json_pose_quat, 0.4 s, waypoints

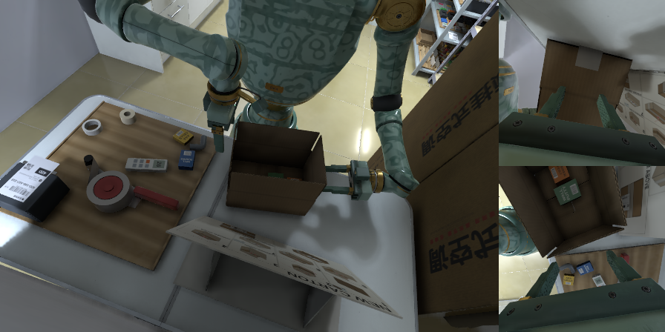R 424 -73 219, -2 5 -100, 100 6 -2, 89. L 373 229 92, 17 -96 -21, 99 17 -1, 60. Base. Camera 846 52 723, -57 -6 -82, -28 95 12
{"right": {"position": [0.424, -0.073, 0.219], "rotation": [0.026, -0.685, -0.728, -0.014], "gripper": 0.089}, "left": {"position": [0.373, 0.229, 0.092], "rotation": [0.480, 0.497, 0.596, -0.408], "gripper": 0.060}, "base": [0.000, 0.000, 0.000]}

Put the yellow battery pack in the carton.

{"right": {"position": [0.375, -0.175, 0.151], "rotation": [-0.031, -0.751, -0.657, 0.053], "gripper": 0.084}, "left": {"position": [0.373, 0.228, 0.092], "rotation": [0.478, 0.502, 0.592, -0.411]}}
